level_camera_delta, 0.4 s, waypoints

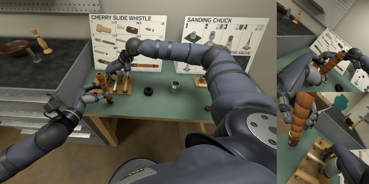R -122 440 420, 0 100 0, -100 0 6, 20, tips 15 28 124, 24 64 125, 6 64 125, -10 40 66, -21 40 59. L -140 358 290, 81 25 53, 55 1 -84, 20, tips 14 -29 124, 24 -64 125, 6 -65 126, -10 -43 56, -22 -42 51. Base. Camera 1336, 0 79 62, 100 0 0

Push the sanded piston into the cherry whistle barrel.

R500502500500500500488t500506500i500494500m501494500r500500500l501500500 L500500500500500500485t500492498i500504499m501505498r500500500l501501501 B500500500
